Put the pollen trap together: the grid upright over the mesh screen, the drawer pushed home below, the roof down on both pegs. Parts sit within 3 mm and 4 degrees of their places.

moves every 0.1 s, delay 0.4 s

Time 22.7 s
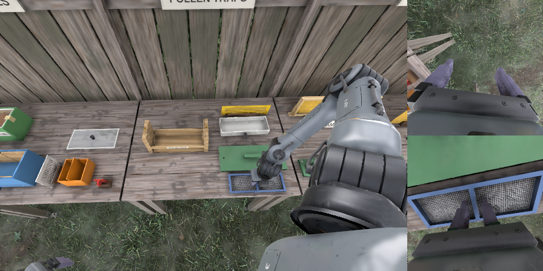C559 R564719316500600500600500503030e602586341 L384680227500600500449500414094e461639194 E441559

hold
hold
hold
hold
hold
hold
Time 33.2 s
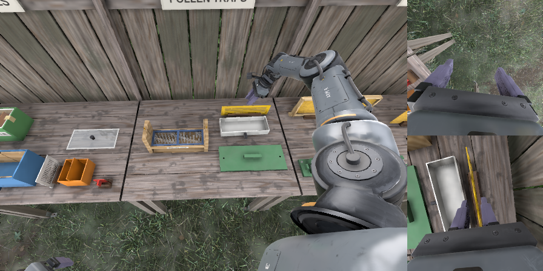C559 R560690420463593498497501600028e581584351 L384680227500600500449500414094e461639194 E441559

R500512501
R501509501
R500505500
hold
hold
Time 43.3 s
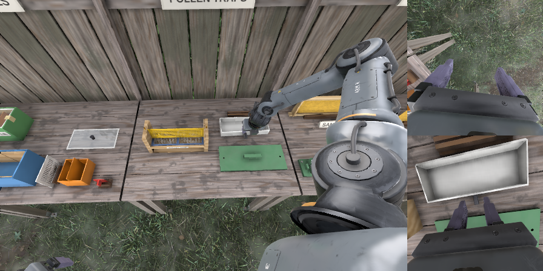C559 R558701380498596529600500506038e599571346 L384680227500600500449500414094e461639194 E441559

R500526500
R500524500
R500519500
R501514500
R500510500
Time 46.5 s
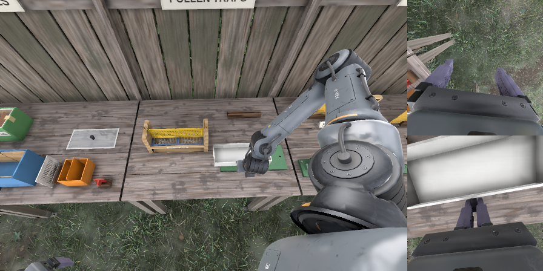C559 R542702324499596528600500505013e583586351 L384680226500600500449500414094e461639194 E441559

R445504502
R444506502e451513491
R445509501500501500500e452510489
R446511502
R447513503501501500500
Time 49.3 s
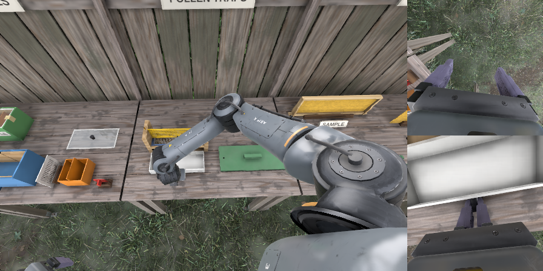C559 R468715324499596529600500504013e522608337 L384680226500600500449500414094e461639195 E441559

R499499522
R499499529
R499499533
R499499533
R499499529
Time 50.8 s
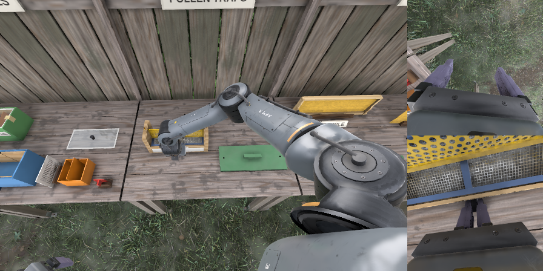C559 R467714353499596529600500503013e526602342 L384680227500600500449500414094e461639195 E441559

R500500501
hold
hold
hold
hold
hold
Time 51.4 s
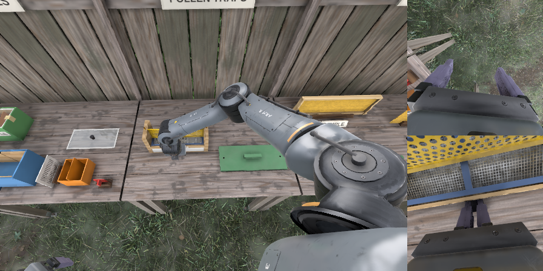C559 R467715353499596529600500503026e526602342 L384680227500600500449500414094e461639195 E441559

hold
hold
R500500499
hold
R500500499
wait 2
R500492498
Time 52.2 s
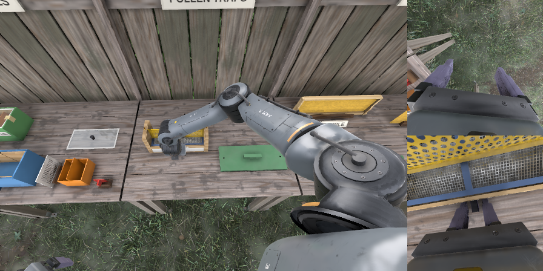C559 R467715353499596529600500503032e526602342 L384680227500600500449500414094e461639194 E441559

R501482494500499500500
R506474488499493500500
R512471482497487500500
R523476478497484499500
R530483477497482499510
R536491479496481499500
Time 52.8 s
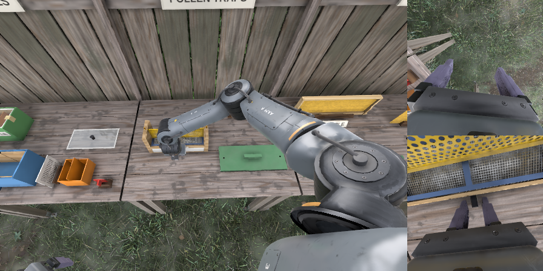C559 R468708350498596528600500508032e529599345 L384680227500600500449500414094e461639195 E441559

R539495485496481498500
R541497491496481498500
R541498497496481498500
R543500503497482498500e541484504
R543501506497482498500
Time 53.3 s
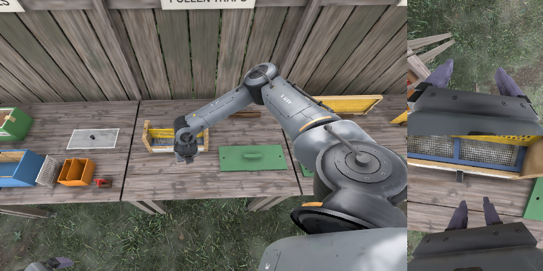C559 R482699339491597521593500537042e543592351 L384680227500600500449500414094e461639195 E441559

R543501507497481498500
R543501507497481498500
R543502507498481497500
R543503506498481497500
R543503506498481497500
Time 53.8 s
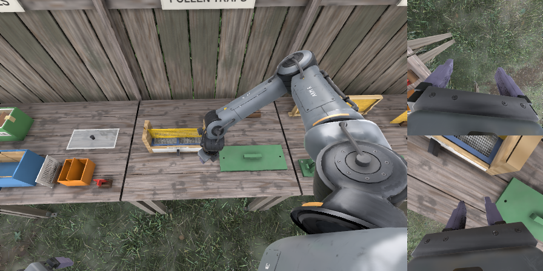C559 R508699340489599511571500570042e571583354 L384680227500600500449500414094e461639195 E441559

R544503506498481497500
R543503506498481497500
R543502507499482497500
R544502508499482497500
R543503508499481496500
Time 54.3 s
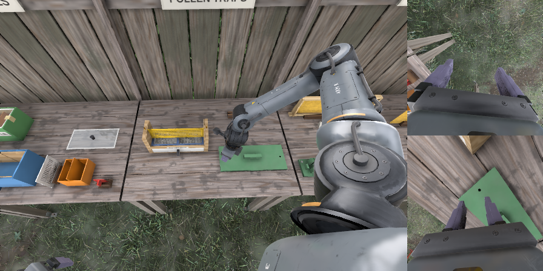C559 R532700344492600504542500591042e589576350 L384680227500600500449500414094e461639195 E441559

R540503507500482496500
R535502505500484497500
R525501504500489498500
R514501503500494499500
R506501501
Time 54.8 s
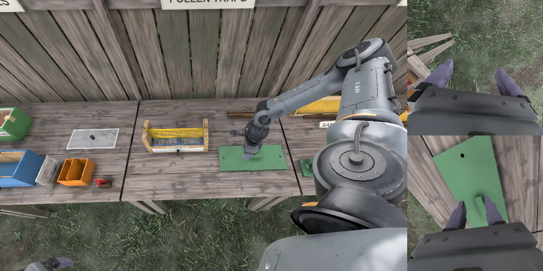C559 R555701348498600500508500600042e600571345 L384680227500600500449500414094e461639195 E441559

hold
hold
hold
R500504500
R500510500
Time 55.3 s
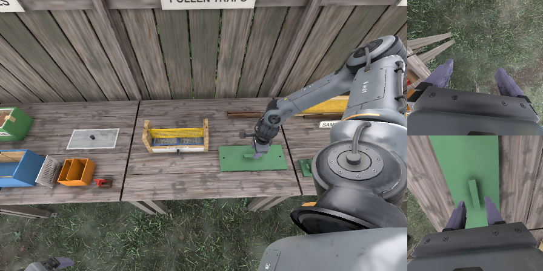C559 R563702349500600500497500600042e603569343 L384680227500600500449500414094e461639195 E441559

R500519500
R500524501
R499522500
R500517500
R500512500
R500509500
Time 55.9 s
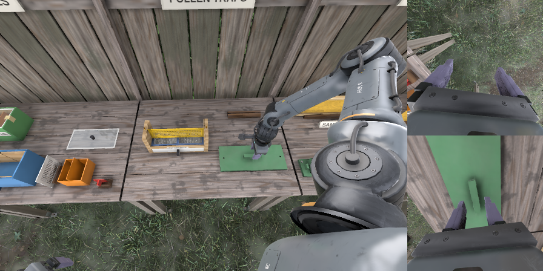C559 R563708349500600500497500600042e598573346 L384680227500600500449500414094e461639194 E441559

R500505500
hold
hold
R500500500500499500460
R500500500500499500460
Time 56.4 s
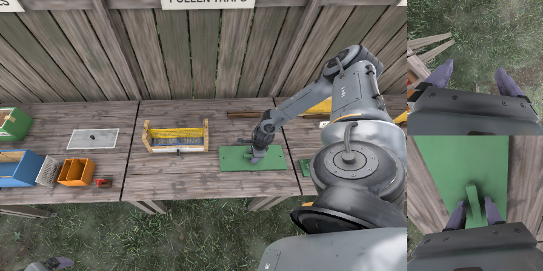C559 R563716349500600500497500600042e594577348 L384680227500600500449500414094e461639194 E441559

R500500500500500500460
hold
R500500500500500500460
hold
hold
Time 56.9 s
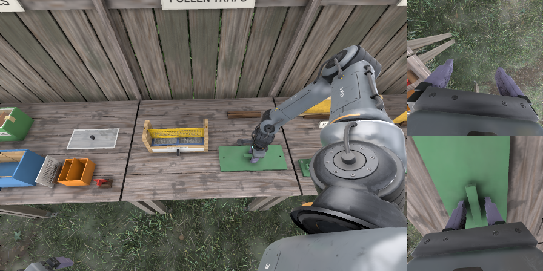C559 R563716349500600500496500600042e594577348 L384680227500600500449500414094e461639194 E441559

hold
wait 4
R500491500
R499480500
R499465501
R497452500
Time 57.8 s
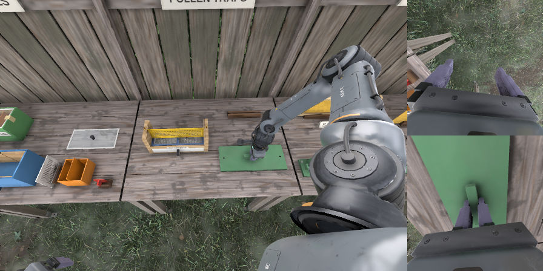C559 R563716349500600500496500600018e594577348 L384680227500600500449500414094e461639194 E441559

R494445499e533475480
R490445499e529482480
R484448500e520488484
R477451502e509493492
R467458505e496502503
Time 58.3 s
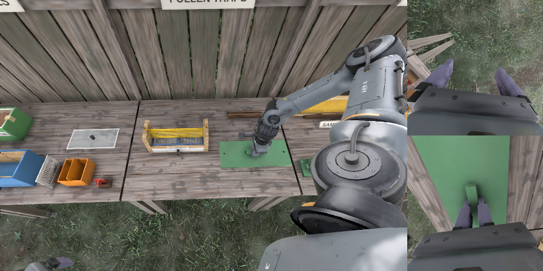C559 R562699349500600501496499600018e603569344 L384680227500600500449500414094e461639195 E441559

R458466507
R451475509
R448483511
R447489512
R446492512
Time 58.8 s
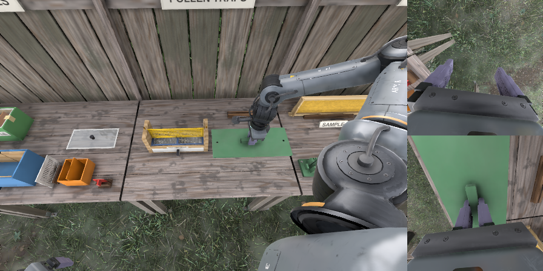C559 R547671350500600500496500600018e609564339 L384680227500600500449500414094e461639195 E441559

R446493513
R446494514
R447495514e451508513
R446496514e449506510
R446498514e447501507
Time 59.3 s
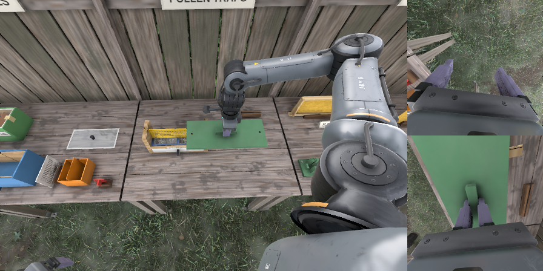C559 R518665356500600500496500600018e586572352 L384680226500600500449500414094e461639194 E441559

R447501514e445494504
R447503515e444493500
R449506516e444498496
R457511513e451500493
R466515511e460501491
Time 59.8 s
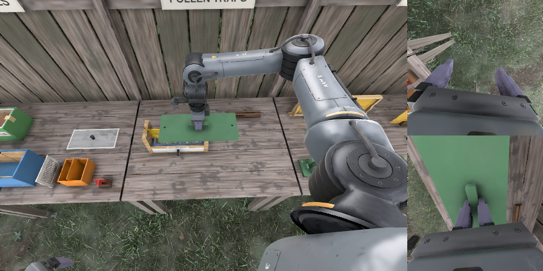C559 R488664364500600500496500600018e557573356 L384680226500600500449500414094e461639194 E441559

R480513508
R491507504
R498504502
R499501501
hold
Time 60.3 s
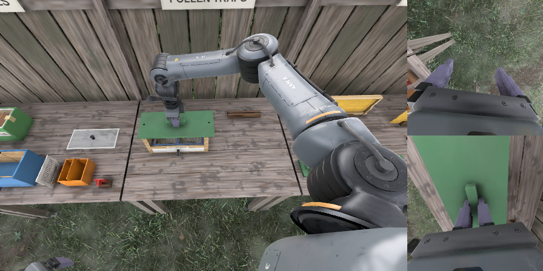C559 R467670370500600500496500600018e532573352 L384680226500600500449500414094e461639194 E441559

R500499500
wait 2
R500504500
R500508500
R501509500
R500508501
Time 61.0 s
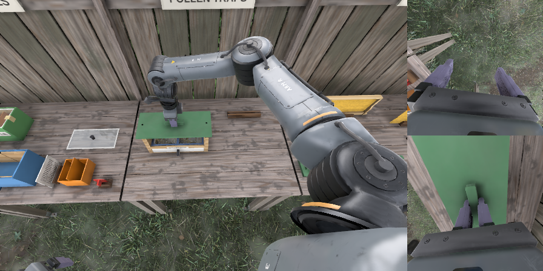C559 R466671371500600500496500600018e531574352 L384680227500600500449500414094e461639194 E441559

R500508501
R500508500
R500507500
R499505500
hold
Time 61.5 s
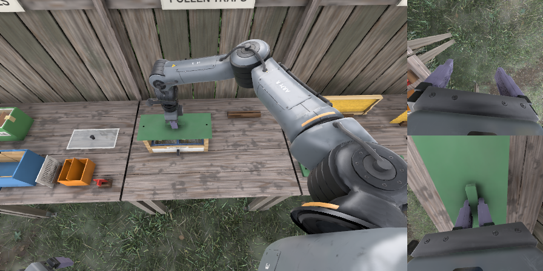C559 R466675371500600500496500600018e530576352 L384680227500600500449500414094e461639195 E441559

hold
R500501500500500500518
hold
hold
hold
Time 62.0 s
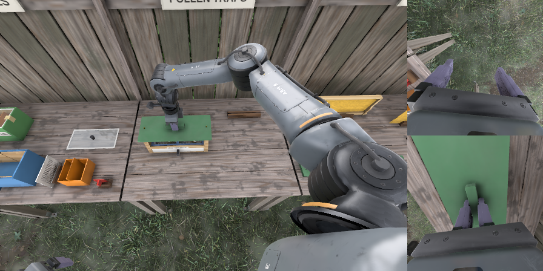C559 R466679371500600500496500600018e529578351 L384680227500600500449500414094e461639194 E441559

hold
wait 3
R500493500
R501484500
R504473496
R510466489
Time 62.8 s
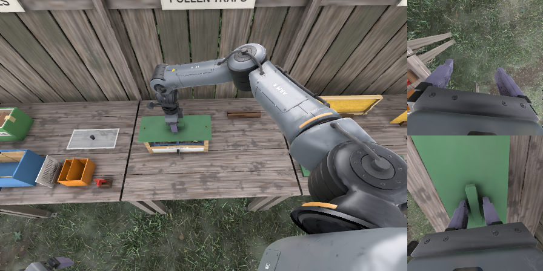C559 R466679371500600500496500600036e529578351 L384680227500600500449500414094e461639194 E441559

R519470480e526477509
R525479474
R521488477
R513493485e514494502
R505497494e505494500
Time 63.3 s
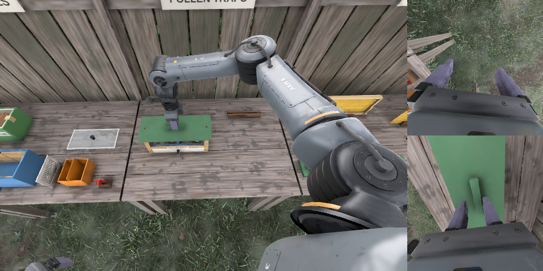C559 R469666367500600501496499600036e538570354 L384680227500600500449500414094e461639194 E441559

hold
hold
hold
hold
hold
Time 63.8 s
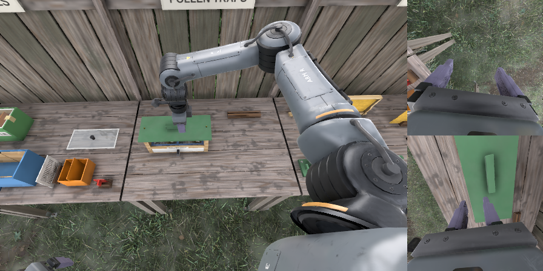C559 R477662359500600500496500600036e545567356 L384680227500600500449500414094e461639195 E441559

hold
hold
hold
hold
hold
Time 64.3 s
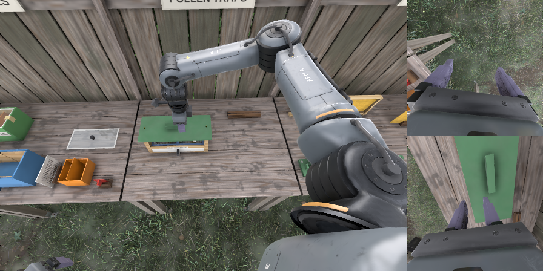C559 R477661359500600500496500600036e545566356 L384680227500600500449500414094e461639195 E441559

hold
hold
hold
hold
hold
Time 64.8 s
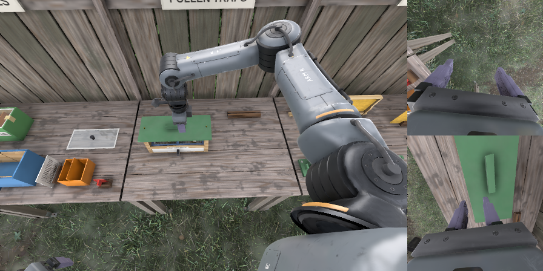C559 R477661359500600500496500600036e545566356 L384680227500600500449500414094e461639195 E441559

done
